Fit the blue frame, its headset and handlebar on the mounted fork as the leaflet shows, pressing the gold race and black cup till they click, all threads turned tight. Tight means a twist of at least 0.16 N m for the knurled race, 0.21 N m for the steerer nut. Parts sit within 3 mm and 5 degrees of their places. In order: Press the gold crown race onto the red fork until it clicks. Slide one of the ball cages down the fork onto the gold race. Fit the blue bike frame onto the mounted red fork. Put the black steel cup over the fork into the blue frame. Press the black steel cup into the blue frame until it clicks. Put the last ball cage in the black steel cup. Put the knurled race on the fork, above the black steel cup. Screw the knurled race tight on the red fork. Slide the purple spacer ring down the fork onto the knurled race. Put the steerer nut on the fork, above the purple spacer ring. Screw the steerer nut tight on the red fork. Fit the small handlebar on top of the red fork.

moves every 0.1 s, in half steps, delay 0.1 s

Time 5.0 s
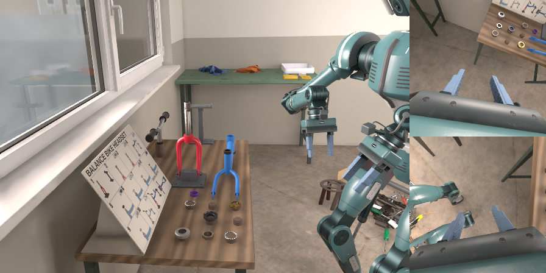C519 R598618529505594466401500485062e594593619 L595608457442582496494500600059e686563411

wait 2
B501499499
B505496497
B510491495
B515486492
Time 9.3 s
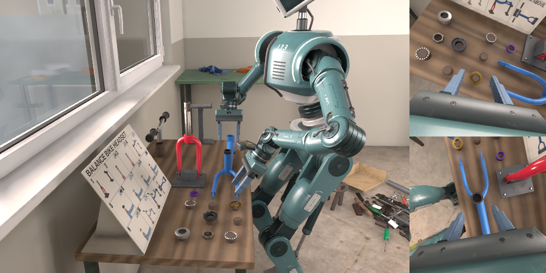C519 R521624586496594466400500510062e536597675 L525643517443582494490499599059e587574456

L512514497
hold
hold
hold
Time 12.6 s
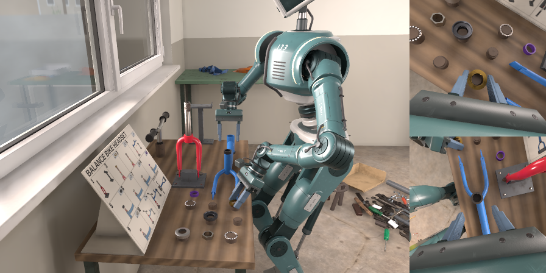C519 R521624586496594466400500510062e536597675 L521656518444581485474500596041e584586463

L486408525500516500500
L477400539500516500500
L468402551500516500500
L465402554500518500500
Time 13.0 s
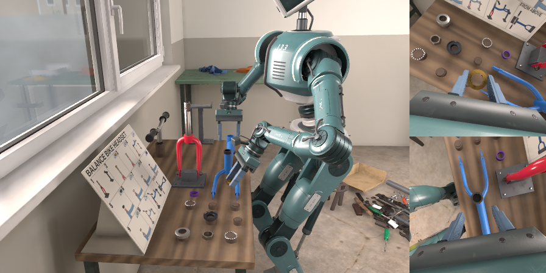C519 R521624586496594466400500510062e536597675 L518637524443582491484500599041e581581460

L465404554500518500500
L465404554500518500500
L465402554500516500500
L465402554500516500500
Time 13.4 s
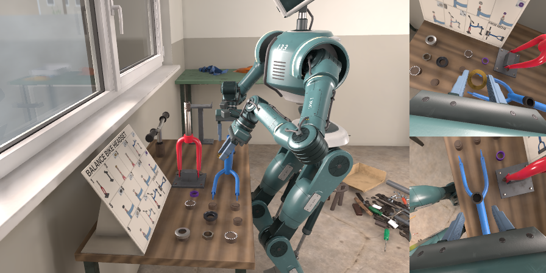C519 R521624586496594466400500510062e536597675 L511616535442582498497500600041e567582464

L466404556500516500500
L465404554501518502500
L467402554503518501500
L467402554502516499500e414434538
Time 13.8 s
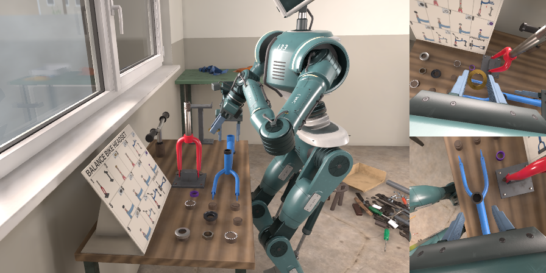C519 R521624586496594466400500510062e536597675 L503596547442581505509500600041e549579473

L466404556500516500500e414400532
L461412560500518500500e427390528
L461426565502518499500e443418540
L459454565502516499500
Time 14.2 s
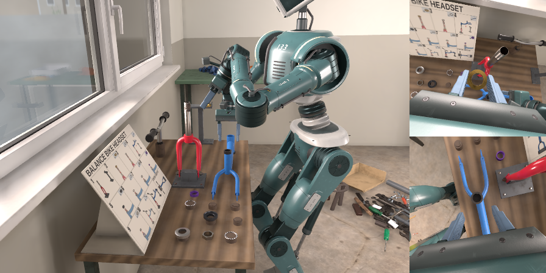C519 R521624586496594466400500510062e536597675 L496576559444582512522501598041e531561481

L461484565503512501500
L468500549501508502500
R500500500 L480502531501506502500
L491502514
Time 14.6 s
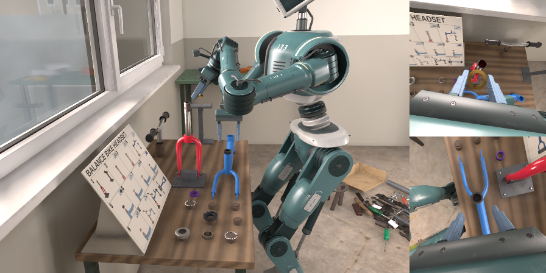C519 R521624586496594466400500510062e536597675 L488573571445582517529500596041e524555491

hold
hold
hold
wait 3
L481502507
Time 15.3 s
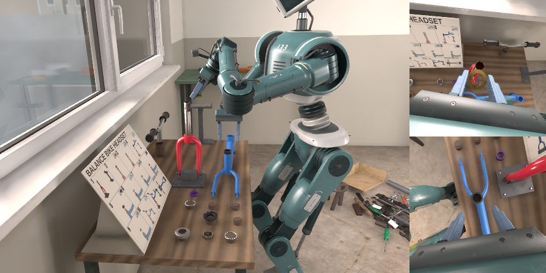C519 R521624586496594466400500510062e536597675 L488573572445582517530500595041e523555492

L463506515
L455512518
L461514515
L476518509
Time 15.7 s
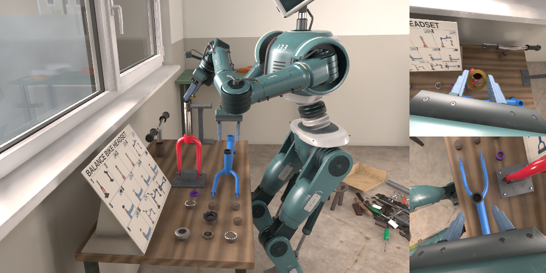C519 R521624586496594466401500510062e536597675 L481575575445582517530500595041e522555494

L491520504
L500514500
hold
hold
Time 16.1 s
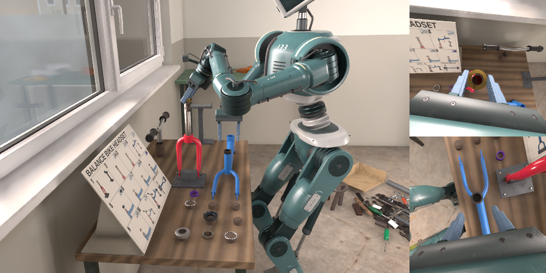C519 R521624586496594466400500510062e536597675 L479578576445582517530500595041e522557495

L500500500
hold
L500506500
L500512500
L500516500
L500520500
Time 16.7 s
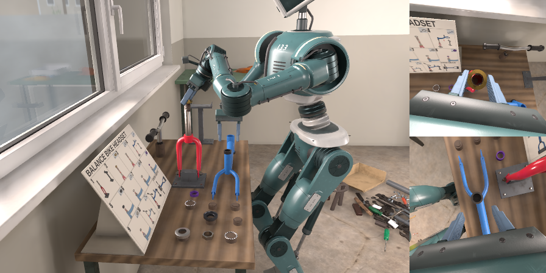C519 R521624586496594466400500510062e536597675 L479580576445582517530500595041e522558495

L497536499
L497554499
L500570500
L500576500
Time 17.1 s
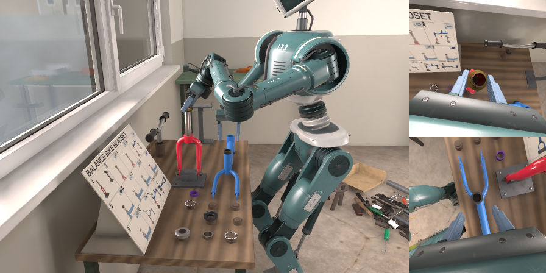C519 R521624586496594466400500510062e536597675 L479588576445582517530500595041e524561494

L500576500
L500576500
L502566499
L502552499
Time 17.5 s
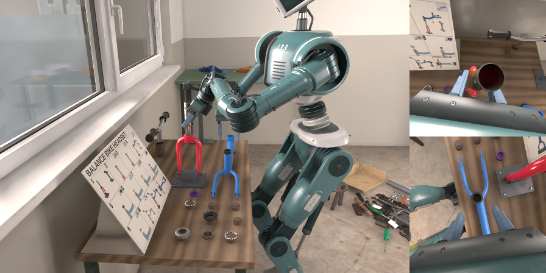C519 R521624586496594466400500510062e536597675 L479605576445582517530500595041e527569493

L499536498
L499524498
hold
L500504500
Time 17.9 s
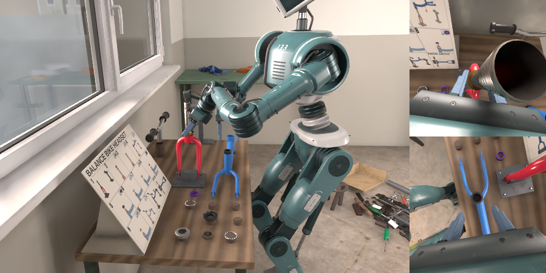C519 R521624586496594466400500510062e536597675 L479611576445581518531500595041e529573493

hold
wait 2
L499504498
L499508498
L499512498500498500500
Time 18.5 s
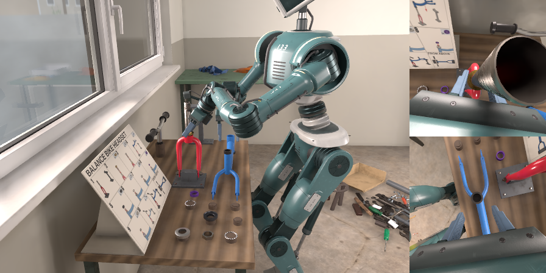C519 R521624586496594466400500510062e536597675 L479612576445582518531500595041e529573493

L499512498
L501514497
L501518497
L501524497
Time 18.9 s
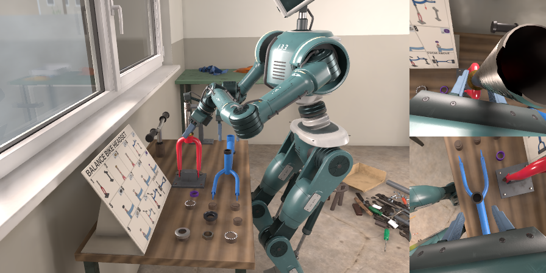C519 R521624586496594466400500510062e536597675 L479613576444581518530500595041e529574493

L501528497
L501532497
L501534497
L497502499499500498500
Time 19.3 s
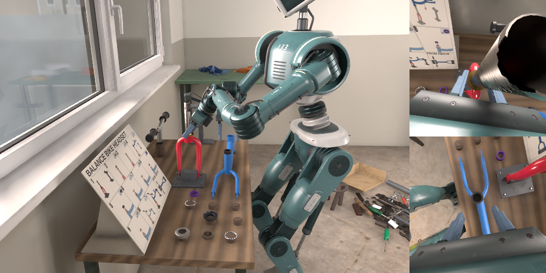C519 R521624586496594466400500510062e536597675 L479613576443580518530500595041e530574493

L499502498499500496500
hold
hold
hold
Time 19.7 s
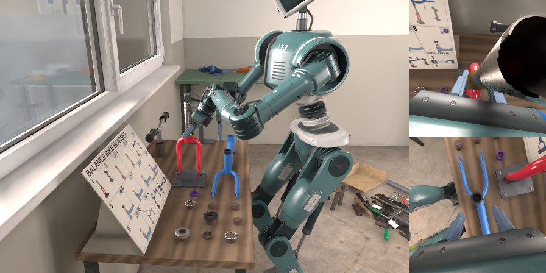C519 R521625586496594466401500510062e536597675 L479613576444581518531500595041e530574493

hold
L501498497499500496500
L501496497
hold
hold
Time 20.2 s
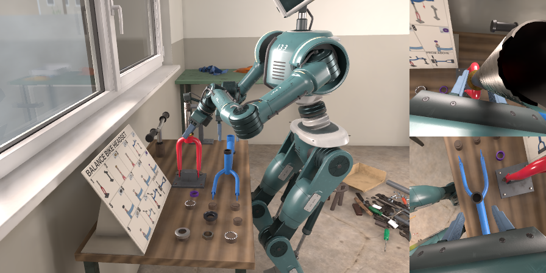C519 R521624586496594466401500510062e536597675 L479613576445581518531499595041e529574493

L500500500500500500500
hold
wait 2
L502500499500500500512
hold
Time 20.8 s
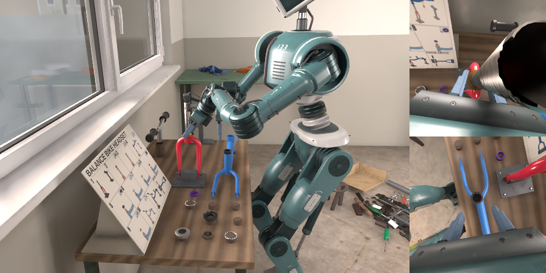C519 R521624586496594466400500510062e536597675 L479613576445581518531499595042e530574493

hold
hold
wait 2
L515496494498498501504
L535492486
